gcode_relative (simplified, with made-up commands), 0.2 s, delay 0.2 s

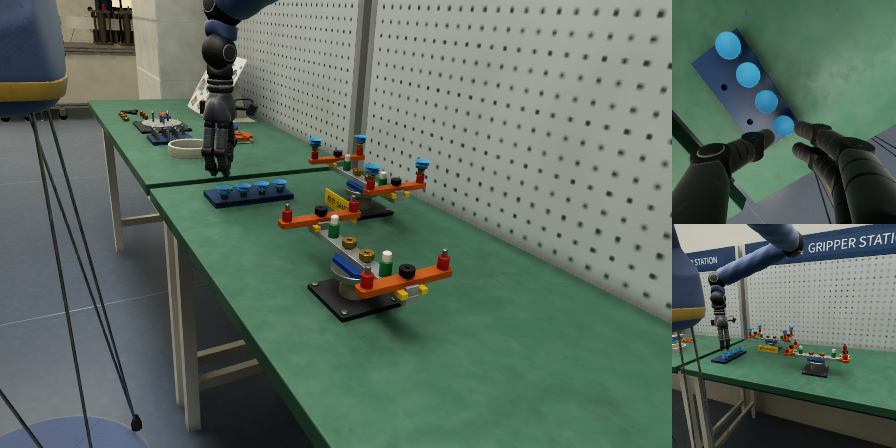R 491 105 101, 1 -1 -100, -58 -81 0, 23, tips 0 -24 177, 15 22 178, -15 22 178. Base. Camera 152 -1046 446, 46 80 -38, 88 -48 6

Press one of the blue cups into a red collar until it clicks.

G91 G1 X0.2 Y0.1 Z-0.6 A0.0 B0.0 C0.0 S23.4
